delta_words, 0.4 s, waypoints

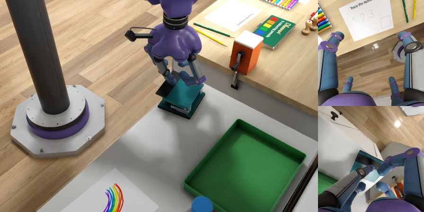R 43 652 722, 0 100 0, 71 0 71, 14, tips 0 1 178, 34 0 132, 0 34 132, -34 0 132. L 231 628 1375, 0 100 0, -27 0 -96, 195, tips 0 110 179, 110 0 179, 0 -110 179, -110 0 179. Camera 720, 1 72 69, 100 -1 0

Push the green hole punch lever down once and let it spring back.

R left 1 down 12 away 1 open 2t500498501i500500500m500500500r500500500 L right 0
